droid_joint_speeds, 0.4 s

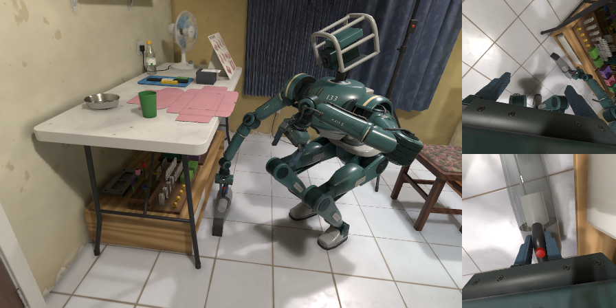R joints 42 35 -108 37 103 -31 -54, 383 -404 130, 1 0 -100, 82 -57 0, 25. L joints 95 53 -78 117 97 -85 64, 424 153 686, 17 -27 -95, -4 -96 26, 110. Torso joints 19. Base. Camera 1035 858 1153, -43 -78 -47, -89 46 4

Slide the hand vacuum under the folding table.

[0.01, 0.01, 0.02, 0.01, 0.01, -0.03, -0.03, 1.00, 0.00, 0.00, 0.00, 0.00, 0.00, 0.00, 0.00, 0.00, 0.000, 0.000, 0.000, 0.000]
